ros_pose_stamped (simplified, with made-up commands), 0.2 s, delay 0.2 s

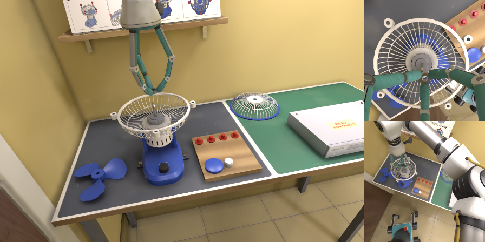R 618 -145 231, -1 0 -100, -100 2 1, 13, tips 0 -12 199, 12 7 199, -11 7 199. Base. Camera 182 62 454, 69 -45 -57, -59 -80 -8
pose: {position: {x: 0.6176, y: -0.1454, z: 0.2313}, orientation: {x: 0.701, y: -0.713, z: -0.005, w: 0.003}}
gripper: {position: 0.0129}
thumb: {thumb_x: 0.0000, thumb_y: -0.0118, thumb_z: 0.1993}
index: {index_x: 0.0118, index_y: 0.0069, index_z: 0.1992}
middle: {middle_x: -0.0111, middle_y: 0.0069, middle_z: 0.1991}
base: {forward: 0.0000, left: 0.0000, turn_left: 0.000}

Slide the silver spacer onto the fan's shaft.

pose: {position: {x: 0.6228, y: -0.1416, z: 0.2238}, orientation: {x: 0.726, y: -0.688, z: -0.004, w: -0.001}}
gripper: {position: 0.0000}
thumb: {thumb_x: 0.0000, thumb_y: -0.0053, thumb_z: 0.1974}
index: {index_x: 0.0035, index_y: 0.0015, index_z: 0.1962}
middle: {middle_x: -0.0031, middle_y: 0.0037, middle_z: 0.1969}
base: {forward: 0.0000, left: -0.0001, turn_left: 0.000}
